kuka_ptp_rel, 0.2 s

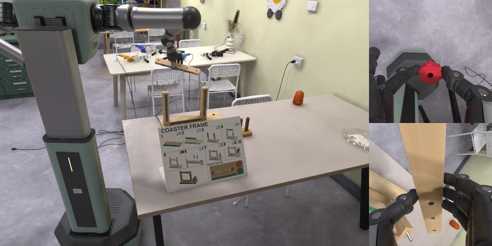R joints 73 100 -91 127 -43 -33 122, 460 -503 1116, 57 -20 -79, 76 -24 61, 30, tips 0 -25 144, 23 23 146, 0 23 146, -23 23 146. L joints 63 68 -122 124 -28 -44 -101, 304 296 886, 21 -2 -98, 70 -70 16, 25, tips 0 23 144, 23 -78 145, 0 -20 146, -23 -78 145. Torso joints 927. Base. Camera -1155 -591 1594, 87 2 -49, 3 -100 1

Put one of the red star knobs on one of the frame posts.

R: PTP_REL {A1 0.08, A2 -1.02, A3 0.87, A4 -1.27, A5 -2.73, A6 0.81, A7 -1.44}
R: GRIP(15.4)
L: PTP_REL {A1 0.01, A2 -0.03, A3 0.01, A4 -0.01, A5 -0.05, A6 0.01, A7 0.05}
L: GRIP(10.7)
